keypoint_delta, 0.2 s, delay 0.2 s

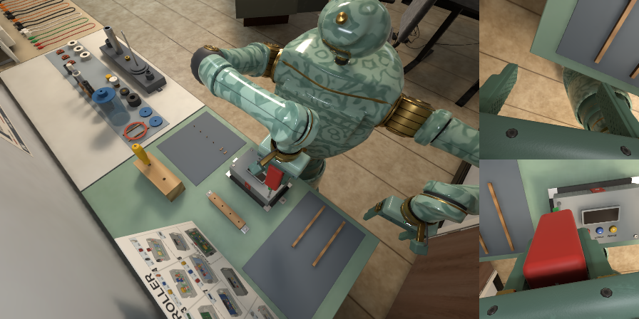R 102 524 262, 0 100 0, -78 0 63, 42. L 419 630 150, 0 100 0, -83 1 56, 90. Base. Camera 1616, 0 86 51, 100 0 0

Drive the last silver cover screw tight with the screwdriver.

R474479527492500506508500494 L500500500 B500500500
